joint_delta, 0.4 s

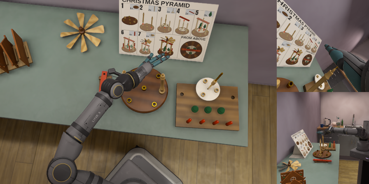R joints -22 71 -93 107 32 30 44, 329 -422 220, -12 -45 -89, -22 -86 46, 25, tips 47 87 63, 23 120 81, 4 129 86. Torso joints 593. Base. Camera 124 -114 1192, 18 -20 -96, -76 -65 -1

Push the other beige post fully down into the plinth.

R563345566579492298357499t500500500i499500500m500500500 B500500500
